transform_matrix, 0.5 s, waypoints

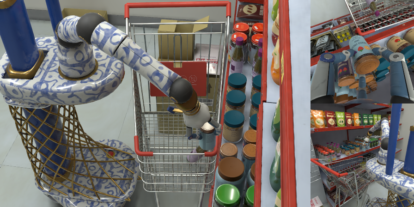R 599 -261 468, 31 24 -92, 65 65 39, 50, tips 0 -30 145, 31 17 146, -30 17 146. Base. Camera 669 -1261 1593, -17 69 -70, 98 19 -5
matrix: -0.691 0.653 0.309 0.599 0.721 0.648 0.245 -0.261 -0.040 0.392 -0.919 0.468; gripper: 0.050; thumb: 0.000 -0.030 0.145; index: 0.031 0.017 0.146; middle: -0.030 0.017 0.146
base: 0.000 0.000 0.000

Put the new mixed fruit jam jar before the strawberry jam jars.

matrix: -0.688 0.653 0.317 0.648 0.724 0.647 0.239 -0.273 -0.049 0.394 -0.918 0.478; gripper: 0.036; thumb: 0.000 -0.009 0.137; index: -0.004 0.002 0.128; middle: 0.006 0.003 0.128
base: 0.000 0.000 0.001
